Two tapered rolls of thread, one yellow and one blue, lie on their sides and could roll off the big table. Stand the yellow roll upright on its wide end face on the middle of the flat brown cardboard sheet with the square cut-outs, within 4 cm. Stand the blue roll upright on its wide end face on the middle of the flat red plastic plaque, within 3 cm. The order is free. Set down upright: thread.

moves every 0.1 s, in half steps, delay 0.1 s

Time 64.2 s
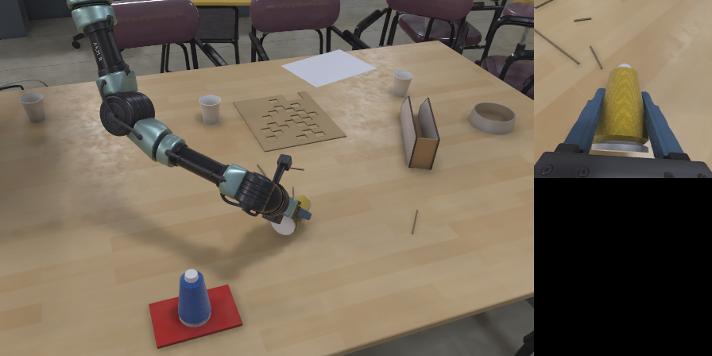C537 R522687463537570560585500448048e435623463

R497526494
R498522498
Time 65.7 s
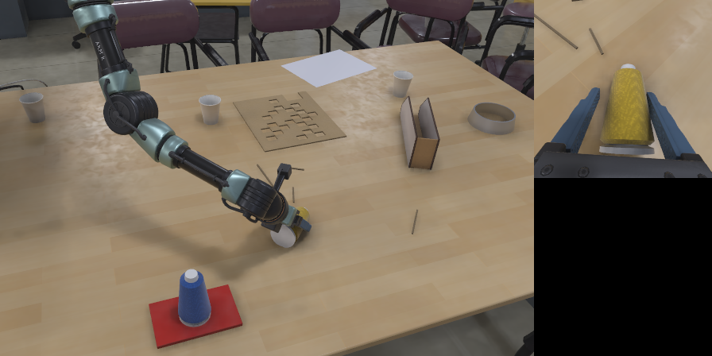C537 R521693462534576555586500448064e437622463

R500500498471500519500
R500500498469500519500
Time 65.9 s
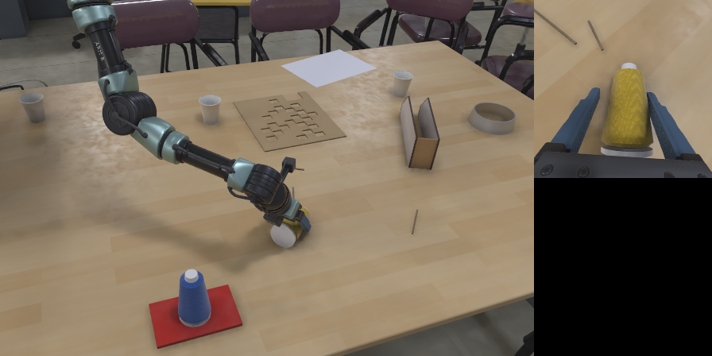C537 R521693462528584547586500448064e436623463

R500502498468500517500e510496498
R500502498468500517500
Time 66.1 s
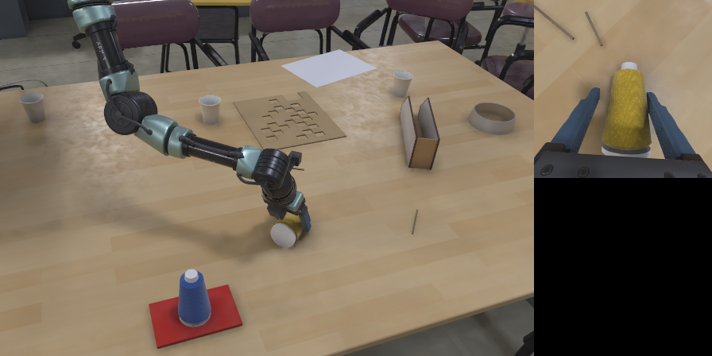C537 R521693462522591537586500448064e437623464

R499500496469500519500
R498500498469500519500
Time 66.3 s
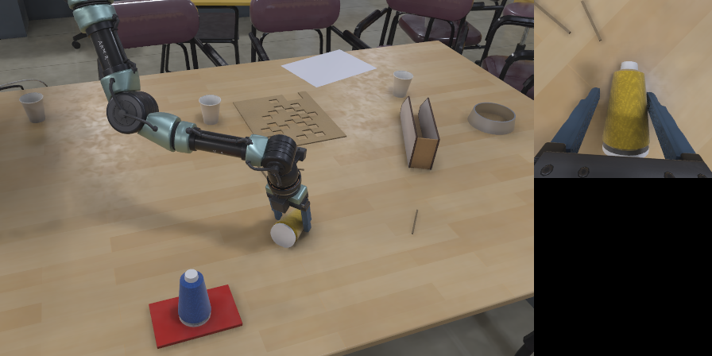C537 R521693462517594528586500448064e438622464

R498502498468500517500
R498502498470500517500
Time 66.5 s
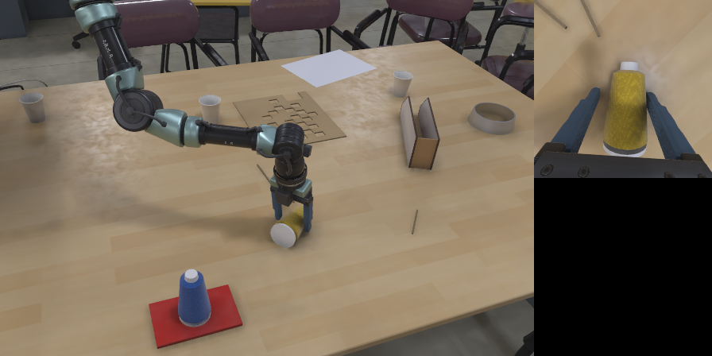C537 R521693461508599514586500448064e441621464

R500500498471500519500
R500502498469500519500
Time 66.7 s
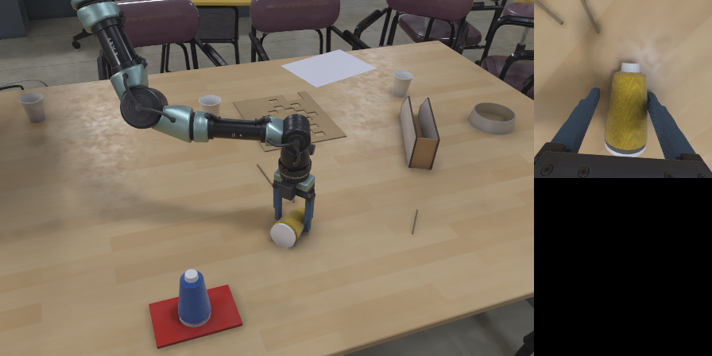C537 R520693461503600505586500448064e445620465

R498502498469500519500
R498500498470500517500
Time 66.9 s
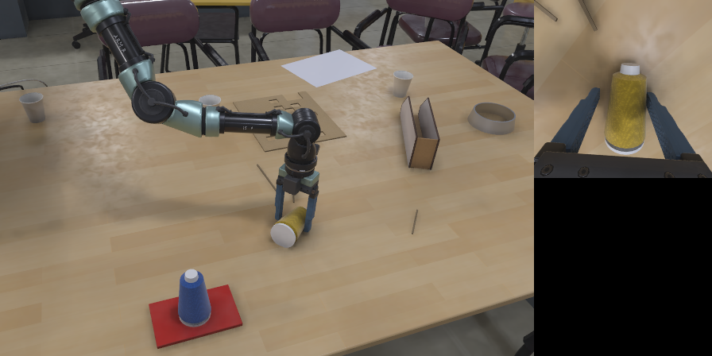C537 R520693461494599490586500448064e450618466

R500500498470500517500
R500500498474500514500
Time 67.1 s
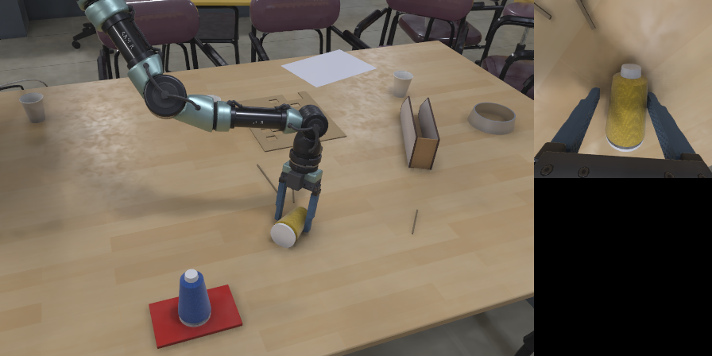C537 R520693461487597479586500448064e455616468

R500500498482500511500
R498500498491500506500
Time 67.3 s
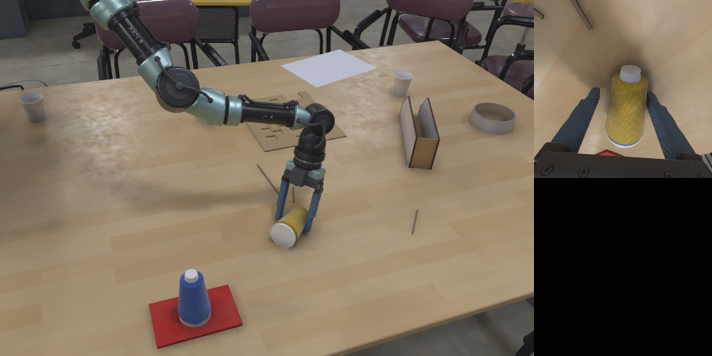C537 R520693461482594471585500448064e460614471

hold
R500500500500500500500
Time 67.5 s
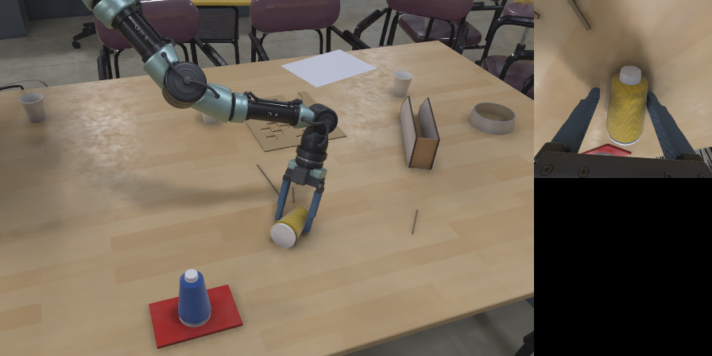C537 R520693460479592466585500448064e462612473

hold
hold
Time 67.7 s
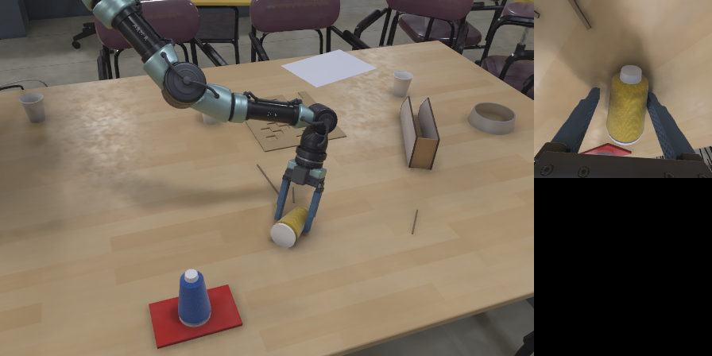C537 R520693460479591465585500448064e462612473

R506500499500496500500
R512502496500494500460
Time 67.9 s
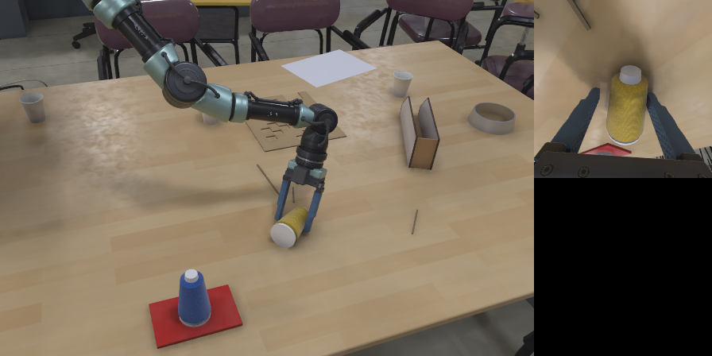C537 R520693460479591465585500448064e462612473

R510502496500496500460
R504500499500498500460
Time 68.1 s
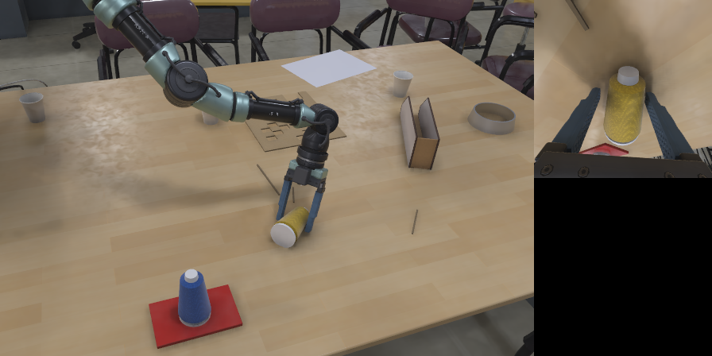C537 R521694460480591465587500450056e463612474

R502498502500498500490
R502496500500500500490
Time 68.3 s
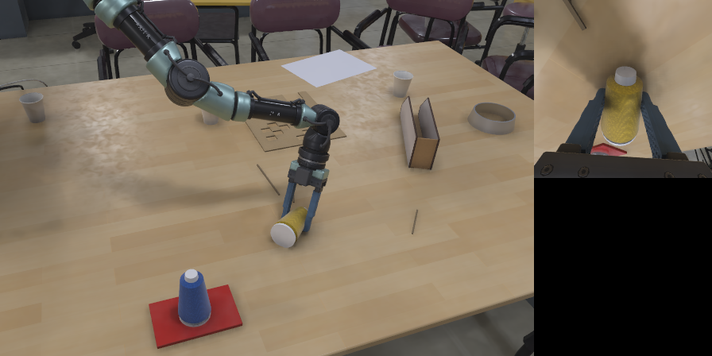C537 R521694460480591464587500450046e463611474

R502480502500500500490
R505458505502500500500e497494480
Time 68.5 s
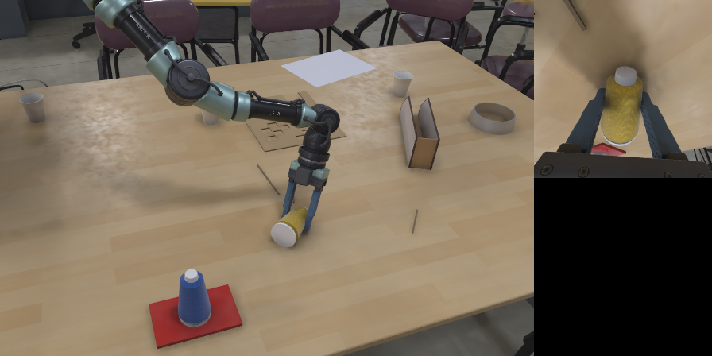C537 R522693460480591464587500451046e464611474

R515436520506500497500e500488478
R528424538511498494500
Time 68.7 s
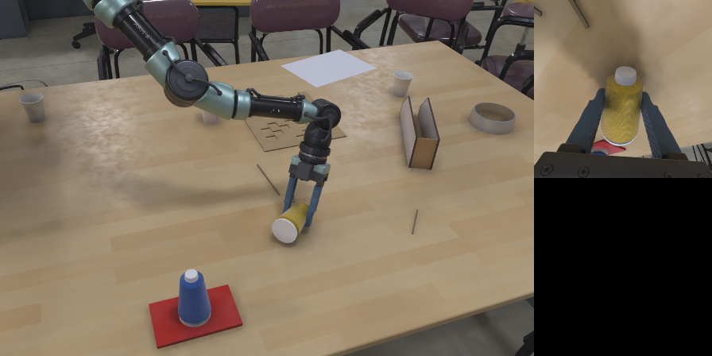C537 R522691460480591465587500451046e463611472

R543430556519496491500
R554444570526496488500
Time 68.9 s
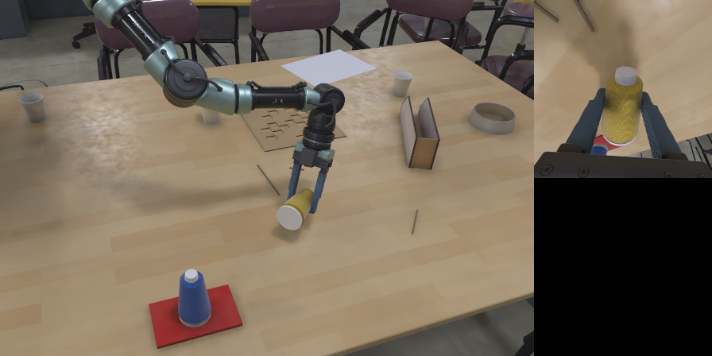C537 R525681464483593469587500452046e463610470

R558456582530496485500
R556468584532494483500
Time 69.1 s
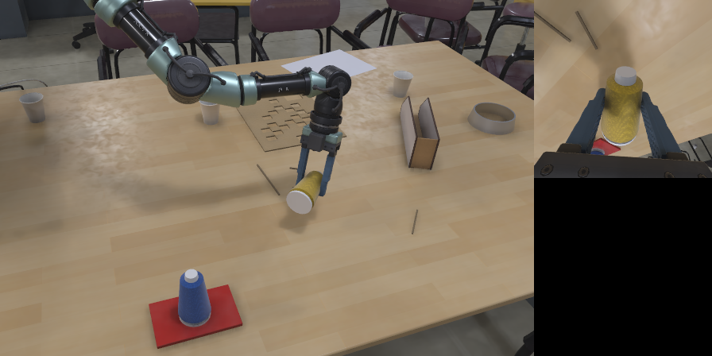C537 R531674472488597478588500453046e466608471

R555476589534494482500e516488514
R553480591534494484500e517488516
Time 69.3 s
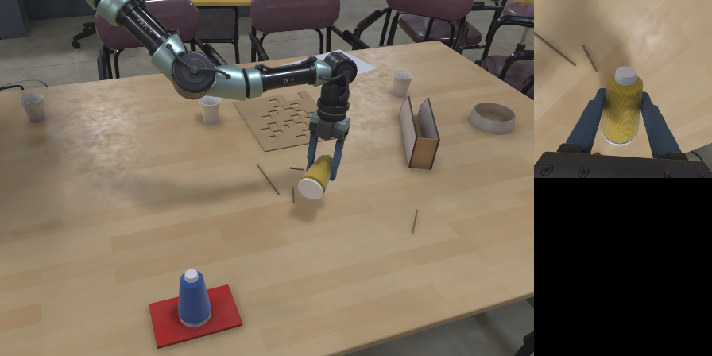C537 R538670481494599489589500455046e468606473

R549484593534494484500e515494520
R544486596534494484500e509498521
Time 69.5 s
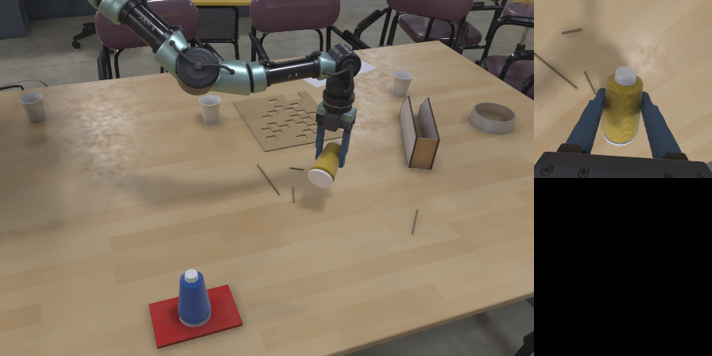C537 R542669489499600499590500456046e470605474

R536486598534494484500
R530488601534494484500
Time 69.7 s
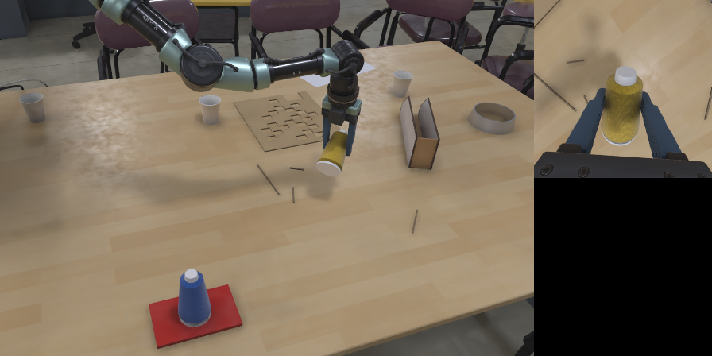C537 R549667502506599515591500459046e471604477

R521492604534496486500
R512492603534496486500
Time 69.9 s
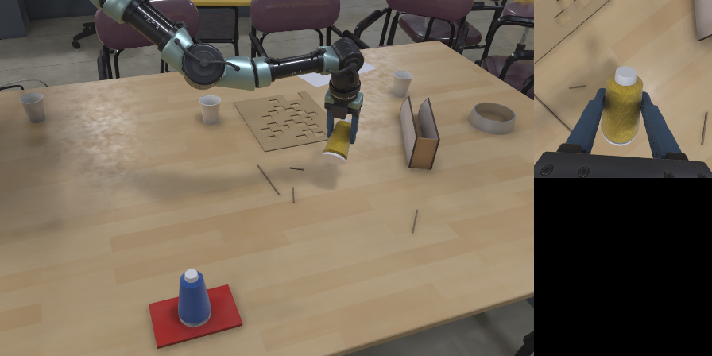C537 R552666513511595528592500461046e471605480

R501492605536494486500
R490492603536494486500
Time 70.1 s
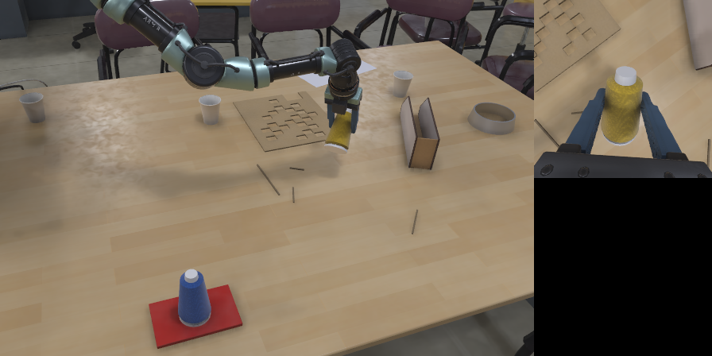C537 R554665525516590540593501463046e470608483

R480494600534494486500e468536515
R471496600535494488500e464538514
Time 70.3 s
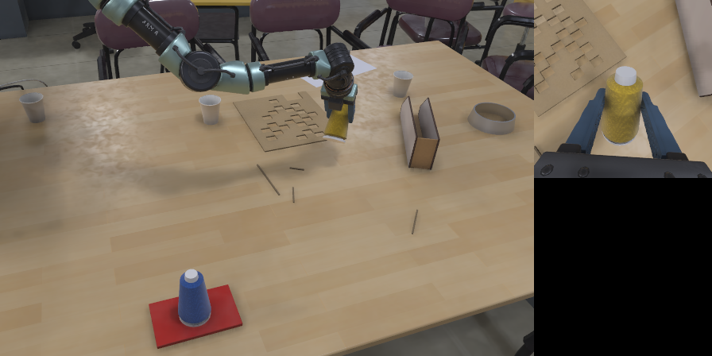C537 R553664536519583552594500465046e468611485

R462498595537494488500e458542517
R456498592537494488500
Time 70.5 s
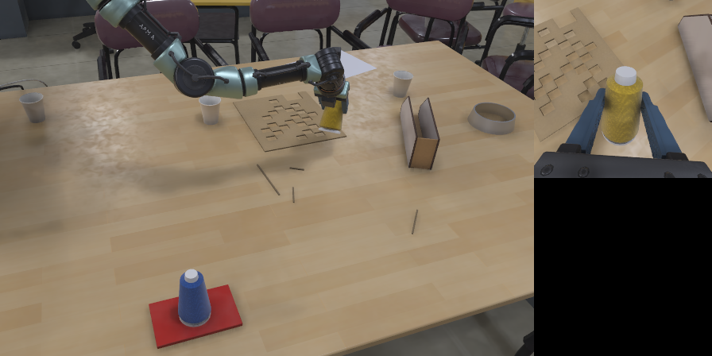C537 R550664547522574563594500467046e464615487

R449498589537494488500
R447500585535494490500
